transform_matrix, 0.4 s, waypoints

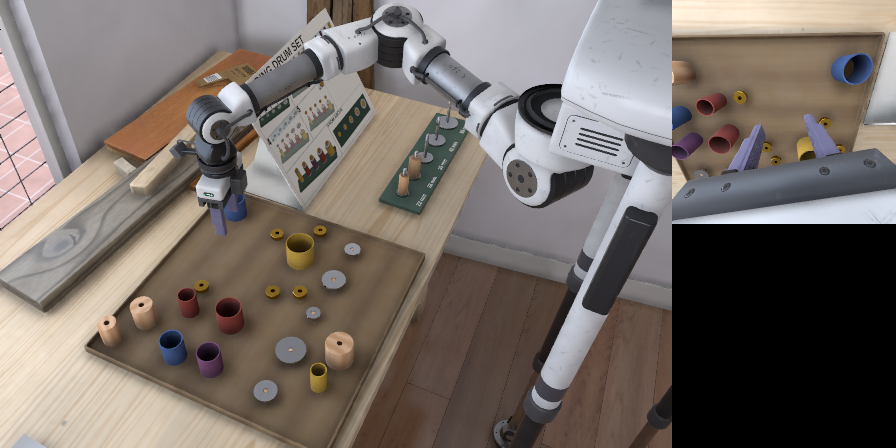R 762 148 129, -1 0 -100, 26 -97 0, 56. Base. Camera 191 813 952, 32 -64 -70, -89 -46 1
matrix: 0.966 0.259 -0.006 0.762 0.259 -0.966 0.002 0.148 -0.005 -0.003 -1.000 0.129; gripper: 0.056
base: 0.000 0.000 0.000

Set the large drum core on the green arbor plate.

matrix: 0.973 0.231 -0.001 0.804 0.231 -0.973 0.003 0.288 0.000 -0.003 -1.000 0.107
